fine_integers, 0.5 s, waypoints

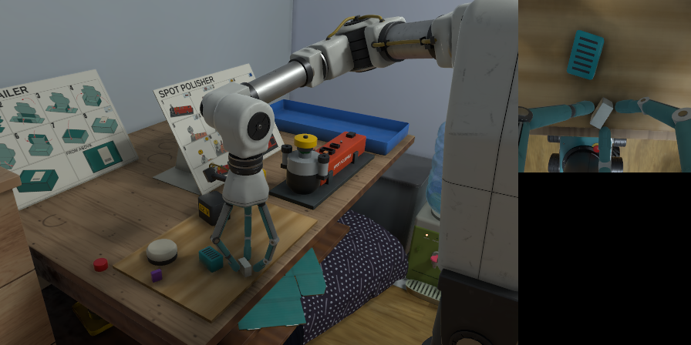R 409 -61 778, 0 0 -100, -44 -90 0, 30, tips 0 -21 199, 19 11 199, -18 11 199. Base. Camera -3 468 1297, 53 -73 -44, -81 -59 0
40876,-6099,77754,-30613,7041,-6,3021,0,-2136,19936,1875,1084,19938,-1849,1097,19929,0,0,0

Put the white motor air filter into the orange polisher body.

40890,-6109,77764,-30610,7048,-6,1873,0,-1576,19947,1334,792,19940,-1442,829,19926,-3,-15,1
